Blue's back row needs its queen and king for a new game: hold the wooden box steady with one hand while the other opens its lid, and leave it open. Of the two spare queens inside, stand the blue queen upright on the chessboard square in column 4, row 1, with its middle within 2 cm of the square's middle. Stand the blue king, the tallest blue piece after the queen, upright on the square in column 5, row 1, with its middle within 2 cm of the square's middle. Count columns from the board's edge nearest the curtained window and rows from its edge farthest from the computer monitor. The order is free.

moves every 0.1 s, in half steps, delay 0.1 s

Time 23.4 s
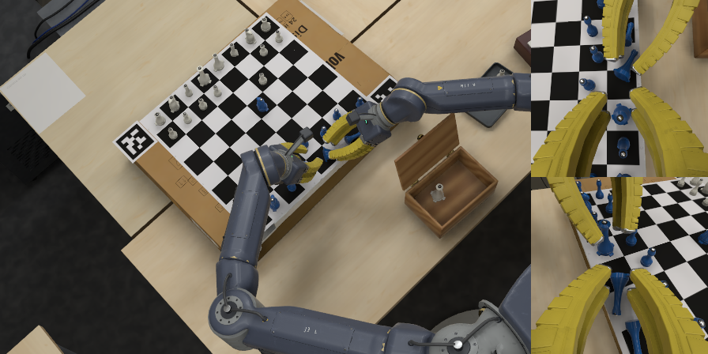C567 R482943450421557479474500597023e615904457 L468937440538583541573500432028e436877331

R497518499 L492450491
R499514498 L481440476
R500508500 L468442458
L457448444
R500500500500500500483 L449458435
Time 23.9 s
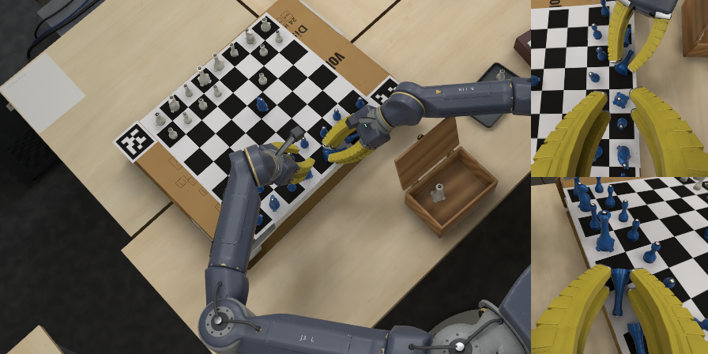C567 R482947449421557479474500597023e614906455 L462923433538583541573501432028e433870325

L445466428
L443472425
L442478423
L441478426
L444478426
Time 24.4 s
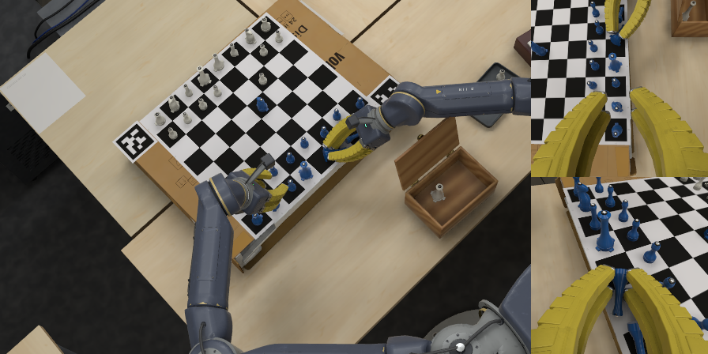C567 R482947449421557479474500597010e614906455 L447915413538583541573501432028e429863305

L446478430
L456484442
L470490462
L484496481
hold
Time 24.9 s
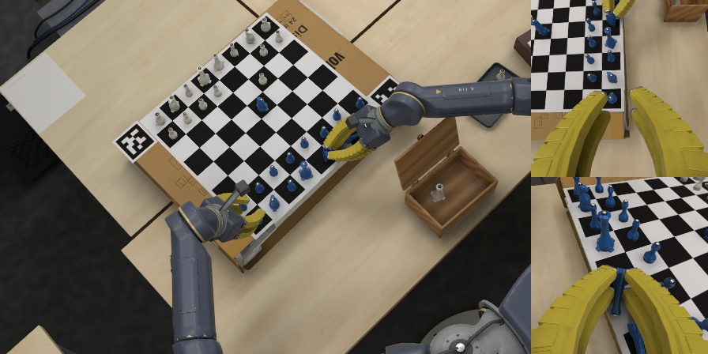C567 R482947449421557479474500597009e614906455 L435910398538583541573500432028e429858290

hold
hold
hold
R501498502
R501494502
R498486501
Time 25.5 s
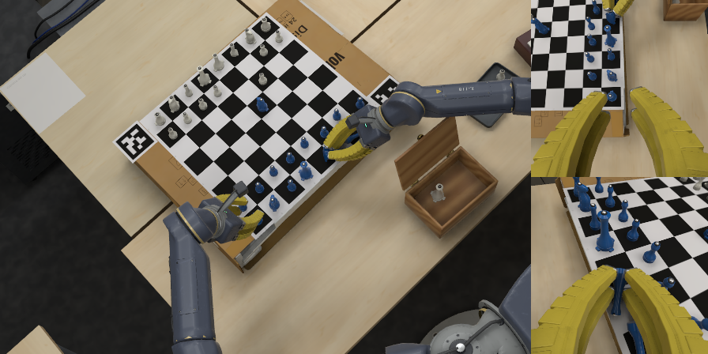C567 R482946450421557479474500597009e614906456 L435910398538583541573500432028e429858289

R499478498
R500472500
R500470500
R499472498
R499480498
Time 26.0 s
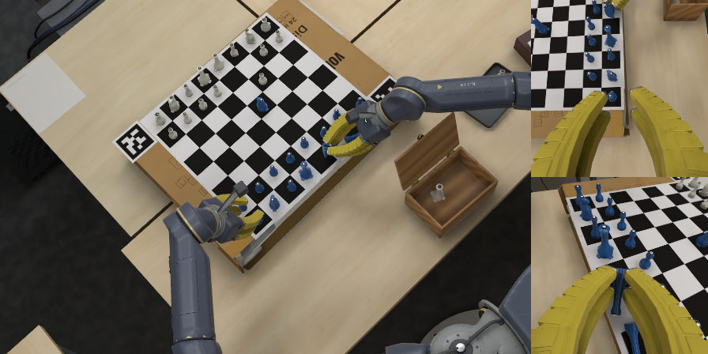C567 R482941450421557479474500597009e615903457 L435910398538583541573500432028e429858289

hold
R500498500
R500500500
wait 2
R500500500504498500500
R499500498512496500500
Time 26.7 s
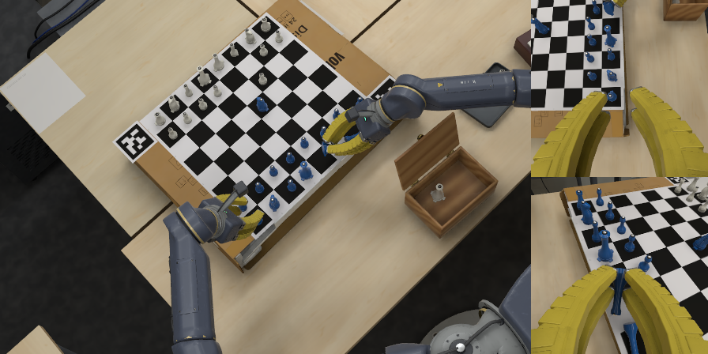C567 R482938450421557479474500597009e615902458 L435910398538583541573500432028e429858289

R499500498521492499500
R496500498526490501500
R496500498531488500500
R498502497534486498500
R498500497534486498500
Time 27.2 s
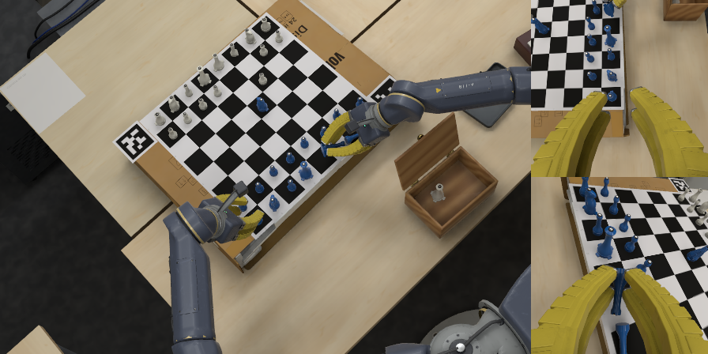C567 R481938449423562485465478591009e613899460 L435910398538583541573500432028e429858289

R496500498531486498500
R496502498533484497500
R495500496533484497500
R497500495532484495500
R498500497532484495500
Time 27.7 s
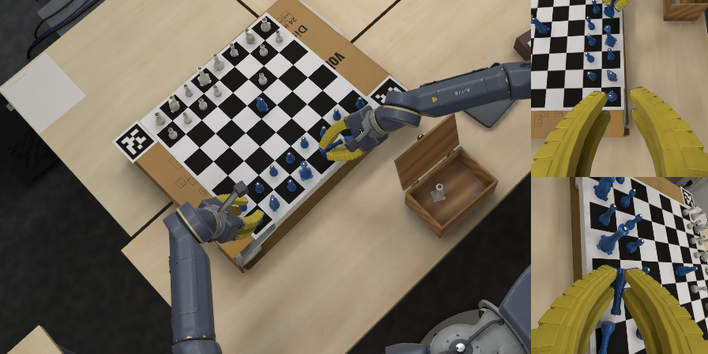C567 R480939448425566494454455577009e610892462 L435910398538583541573500432028e429858289

R499502498531484493500
R498500497531484493500
R496500498531484493500
R495500496530484491500
R496500498532482490500
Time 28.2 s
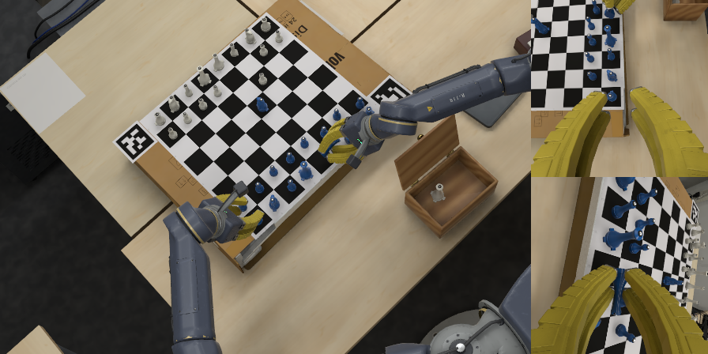C567 R479939447430571504439438550009e605885464 L435910398538583541573500432028e429858289

R498502497532482490500
R498502497529482490500
R498502497529482490500
R499502498529482490500
R498502497528482488500
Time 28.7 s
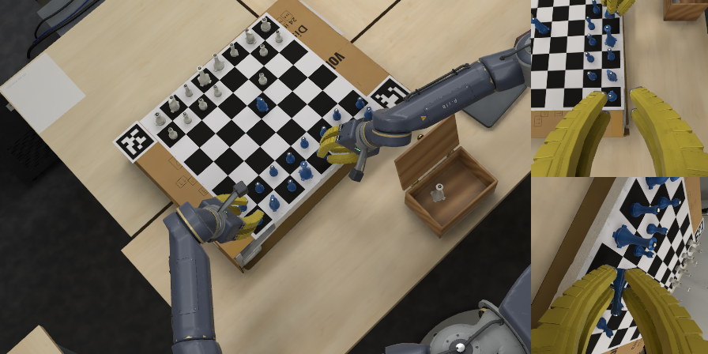C567 R479939446435575513427434519009e598876464 L435910398538583541573500432028e429858289

R498502497530482487500
R498502497528482485500
R498502497527480486500
R496502498527480486500
R496502498526480485500
